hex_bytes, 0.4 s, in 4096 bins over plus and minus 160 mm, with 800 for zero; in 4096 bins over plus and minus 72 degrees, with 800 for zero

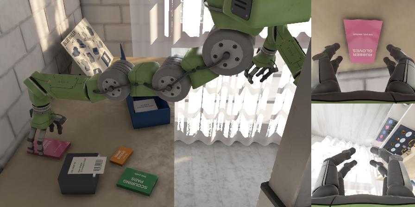R 440 614 1135, -9 95 30, -96 0 -29, 34, tips 18 -25 146, 18 25 146, -18 25 147, -18 -24 147. L -431 707 830, -13 99 3, -26 0 -97, 112, tips 19 64 146, 18 -64 147, -18 -63 147, -18 64 146. Base. Camera 754, -1 55 84, 100 2 0

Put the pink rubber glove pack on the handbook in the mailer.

800800800800800800BB280080080080080080080080080080080080083D7E197380B7FF7FF53880075B8008008B47F98008CD7FA80073A801800800800
